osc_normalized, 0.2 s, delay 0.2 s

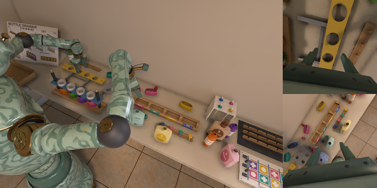R 505 -326 333, 35 -21 -91, -50 -87 0, 63. L 566 292 70, 0 0 -100, 97 26 0, 74. Base. Camera 80 -655 902, 55 39 -74, 65 -76 8

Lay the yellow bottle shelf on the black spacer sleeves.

[0.000, 0.000, 0.000, 0.000, 0.000, 0.000, -0.15, 0.001, 0.001, -0.109, 0.000, 0.000, 0.000, -0.35, 0.000, 0.000, 0.000]
